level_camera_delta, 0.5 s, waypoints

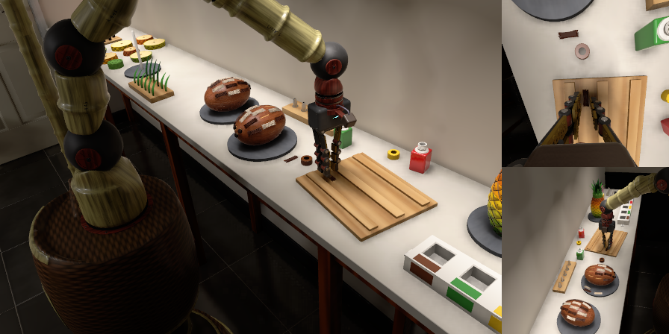R 137 610 890, 0 100 0, 90 0 44, 19. Base. Camera 1510, -6 55 83, 99 11 0

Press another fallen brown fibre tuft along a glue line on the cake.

R501509500 B500500500
